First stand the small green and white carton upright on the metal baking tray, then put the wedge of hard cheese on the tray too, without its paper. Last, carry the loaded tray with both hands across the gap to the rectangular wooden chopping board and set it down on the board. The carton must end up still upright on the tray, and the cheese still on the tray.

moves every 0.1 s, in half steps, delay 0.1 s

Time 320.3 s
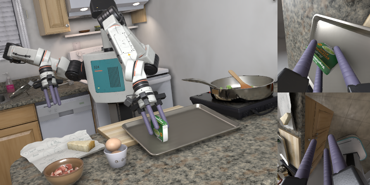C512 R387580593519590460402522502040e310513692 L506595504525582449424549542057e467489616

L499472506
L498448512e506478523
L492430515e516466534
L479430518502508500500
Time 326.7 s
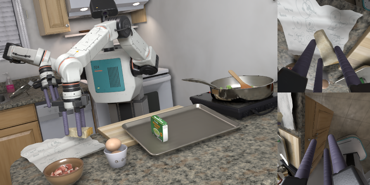C512 R387580593519590460402522502040e310513692 L428592514496600492553509584060e475498603

hold
hold
R516498497 L513492506500498500500
R531498493 L528484510502496500500
R551498488 L553468515502492502500
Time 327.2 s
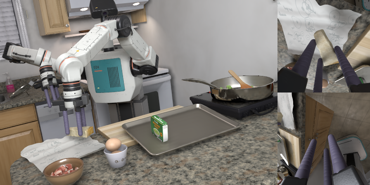C512 R388580592519590460402522502040e310512691 L430591514496600492552509585060e475497603

R568496481 L573458522504488501500e547462516
R578496479 L589454526504486501500
R578496479 L600456526504484499500
R573496478 L603464523506484499500
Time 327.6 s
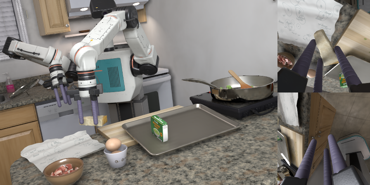C512 R403579588519590460402522502040e317506679 L446583519496600494544507590060e485488608

R572496480 L605472519506484499500
R573498478 L608482513506484501500
R575496477 L611488508504484501500
R573498478 L612492506504484499500
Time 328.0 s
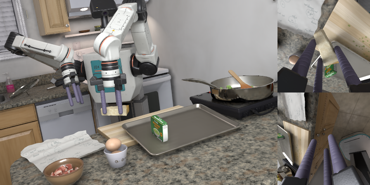C512 R419579582519590460402522502040e328500666 L469578522496600497532504595060e497481613

R574496480 L610492506504482499500e553498499
R572496480 L609492508504484499500e555500499
R572496480 L609492508504484499500e549502500
R572498480 L607492507504484499500e546506498
